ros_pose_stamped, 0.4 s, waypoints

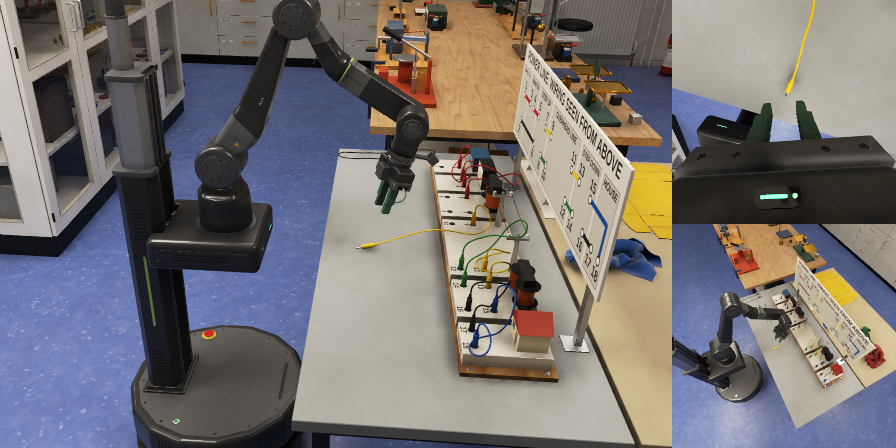R 488 -91 124, -26 0 -97, 41 -91 -11, 30. Base. Camera 452 -1514 854, -5 87 -49, 100 7 2
pose: {position: {x: 0.4876, y: -0.0912, z: 0.1245}, orientation: {x: -0.968, y: -0.213, z: 0.128, w: 0.028}}
gripper: {position: 0.0304}
base: {forward: 0.0000, left: 0.0000, turn_left: 0.000}

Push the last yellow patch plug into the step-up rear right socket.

pose: {position: {x: 0.4689, y: -0.0935, z: 0.0788}, orientation: {x: -0.915, y: -0.215, z: 0.337, w: -0.060}}
base: {forward: -0.0006, left: 0.0005, turn_left: 0.001}
